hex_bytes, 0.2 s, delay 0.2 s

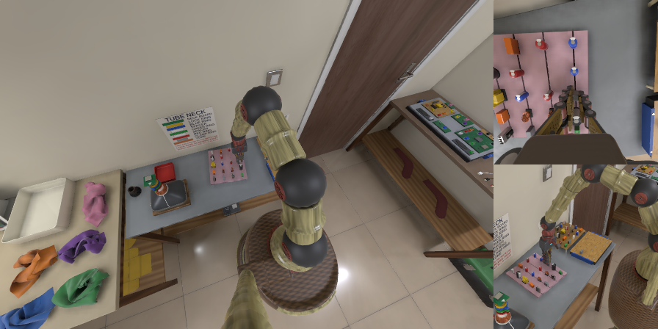R -43 952 559, 0 100 0, 98 0 18, 9. Camera 998, 0 88 48, 100 0 0

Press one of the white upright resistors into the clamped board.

78B8D96D27FF80E6EDFFF
